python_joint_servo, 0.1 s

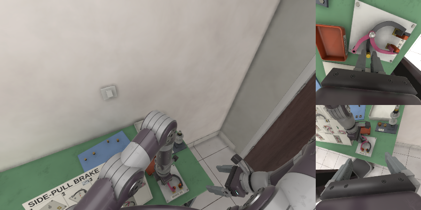R joints 53 1 49 124 63 44 15, 266 -235 254, 36 55 -75, 79 -61 -8, 94. L joints -38 74 -12 118 82 0 78, 332 -22 43, 0 0 -100, -84 -54 0, 19. Torso joints 829. Base. Camera 24 -2 909, 72 1 -70, 1 -100 0
right.servo_j([0.929, 0.010, 0.851, 2.171, 1.106, 0.762, 0.262])
right.gripper.move(0.094)
left.servo_j([-0.656, 1.297, -0.206, 2.054, 1.431, 0.001, 1.367])
left.gripper.move(0.019)
torso.move(0.829)
base.move(0.000, 0.000, 0.000)

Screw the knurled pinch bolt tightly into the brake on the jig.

right.servo_j([0.928, 0.006, 0.847, 2.176, 1.105, 0.762, 0.266])
left.servo_j([-0.657, 1.293, -0.205, 2.056, 1.432, 0.001, 1.369])
left.gripper.move(0.000)
